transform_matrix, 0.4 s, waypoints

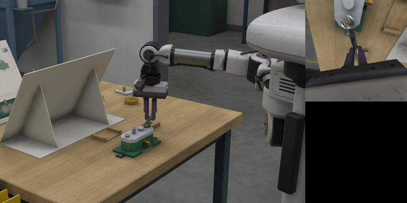R 812 -53 66, 1 0 -100, 80 60 1, 12. Base. Camera -402 1027 683, 70 -63 -33, -67 -74 0
matrix: -0.600 0.800 0.012 0.812 0.800 0.600 0.001 -0.053 -0.007 0.010 -1.000 0.066; gripper: 0.012
base: 0.000 0.000 0.000

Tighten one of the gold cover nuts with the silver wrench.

matrix: -0.144 0.990 0.006 0.779 0.990 0.144 0.003 -0.067 0.002 0.006 -1.000 0.065; gripper: 0.000
